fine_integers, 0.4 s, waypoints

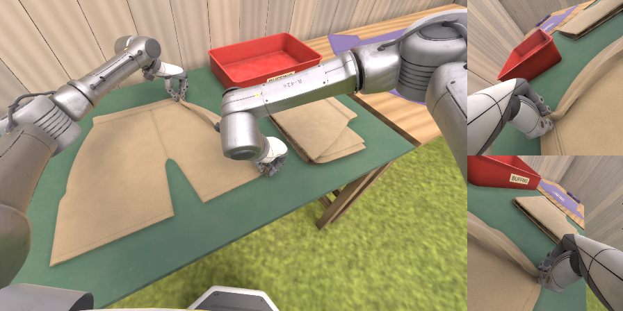R 507 -47 18, 0 1 -100, 65 -76 0, 0, tips 16 38 134, 25 53 135, 7 54 136, -11 51 132. L 807 280 18, 1 0 -100, -65 76 -1, 2, tips 16 -35 135, 25 -53 135, 6 -55 136, -11 -52 132. Base. Head 6 52. Camera 130 8 540, 62 6 -79, 10 -100 0
50715,-4670,1801,-29395,-10954,-54,0,1644,3774,13411,2483,5268,13526,692,5428,13554,-1110,5085,13165,80671,28034,1832,-10912,29395,-75,225,1597,-3520,13472,2453,-5264,13522,574,-5466,13581,-1101,-5154,13179,0,0,0,986,8998

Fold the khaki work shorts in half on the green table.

50370,-3940,4291,-29685,-11440,-204,0,2037,7022,11998,1979,3396,12629,563,4334,12998,-1111,5077,13164,80440,28450,3273,-10891,29338,-616,0,1997,-7118,11973,2003,-3356,12608,523,-4454,13021,-1101,-5112,13162,-5,11,0,982,8997
